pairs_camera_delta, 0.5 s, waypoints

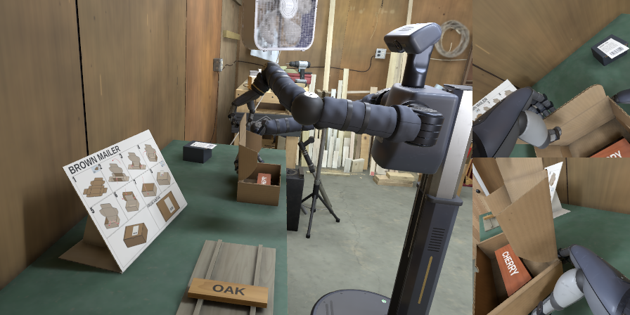R 71 43 1550, 29 88 -37, -89 10 -45, 96, tips 15 -12 123, 21 106 124, 4 107 125, -13 107 122, -28 105 102. L 24 -130 1362, -1 95 30, 99 5 -13, 25, tips 15 -27 124, 21 -67 125, 4 -67 126, -13 -68 122, -28 -69 109. Base. Camera 579, 6 -95 -31

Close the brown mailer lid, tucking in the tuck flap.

R: position x=+0 y=+0 z=+0 thumb thumb_x=+0 thumb_y=+0 thumb_z=+0 index index_x=+0 index_y=+0 index_z=+1 middle middle_x=+0 middle_y=+0 middle_z=+0 ring ring_x=+0 ring_y=+0 ring_z=+0 little little_x=-1 little_y=-1 little_z=+1 | L: position x=-1 y=+0 z=-1 rotation rx=+0.0 ry=+0.0 rz=-0.1 grip=-10 thumb thumb_x=+0 thumb_y=-5 thumb_z=+0 index index_x=+0 index_y=+5 index_z=+0 middle middle_x=+0 middle_y=+6 middle_z=+0 ring ring_x=+0 ring_y=+6 ring_z=+0 little little_x=+0 little_y=+5 little_z=+0 | base forward=+0 left=+0 turn_left=+0.0
